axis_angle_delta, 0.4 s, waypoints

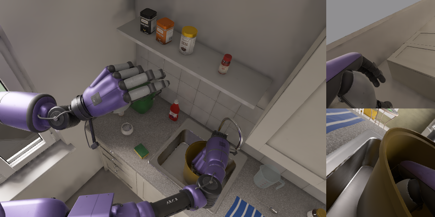R 429 -982 812, -1 -14 -99, -67 74 -10, 34, tips 26 52 217, 41 112 219, 11 112 219, -17 71 116, -37 68 105. L 421 -575 1757, 44 -89 -9, 39 28 -88, 66, tips 26 -36 218, 41 -128 220, 11 -128 219, -17 -70 115, -38 -68 104. Camera -101 -496 2292, 61 -14 -78, -11 -99 8

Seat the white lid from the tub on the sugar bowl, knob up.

right position: -0.2 0.3 -2.2; rotation: -0.08 0.32 0.94 7.0; gripper: 3.4; thumb: 0.0 0.0 0.0; index: 0.0 0.0 0.0; middle: 0.0 0.0 0.0; ring: 0.0 0.0 0.0; little: 0.0 0.0 0.0
left position: 0.0 0.0 0.0; rotation: -0.03 -0.50 -0.87 0.1; gripper: 6.6; thumb: 0.0 0.0 0.0; index: 0.1 0.0 -0.1; middle: 0.0 0.0 0.0; ring: 0.0 0.0 0.0; little: 0.0 0.0 0.0
